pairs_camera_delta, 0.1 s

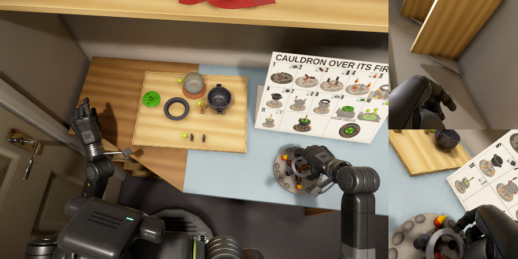R 367 122 868, 4 40 92, -38 -84 38, 45, tips 16 6 124, 15 86 125, 6 45 63, -10 42 56, -22 42 51. L -356 -81 883, -24 -78 58, 13 57 81, 22, tips 15 -21 124, 15 -72 125, 7 -43 74, -10 -40 66, -22 -39 60. Base. Camera 927, -4 -37 -93

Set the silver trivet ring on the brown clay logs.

R: position x=+0 y=+2 z=+4 rotation rx=+0.1 ry=+0.0 rz=+0.0 grip=-15 thumb thumb_x=+1 thumb_y=+16 thumb_z=-1 index index_x=+1 index_y=-15 index_z=-1 middle middle_x=+0 middle_y=+0 middle_z=+0 ring ring_x=+0 ring_y=-1 ring_z=+1 little little_x=+0 little_y=+0 little_z=+0 | L: position x=+0 y=+0 z=+0 rotation rx=-0.1 ry=+0.0 rz=+0.0 grip=+1 thumb thumb_x=+0 thumb_y=-1 thumb_z=+0 index index_x=+0 index_y=+0 index_z=+0 middle middle_x=+0 middle_y=+0 middle_z=+0 ring ring_x=+0 ring_y=+0 ring_z=-1 little little_x=+1 little_y=+0 little_z=-1 | base forward=+0 left=+0 turn_left=+0.0
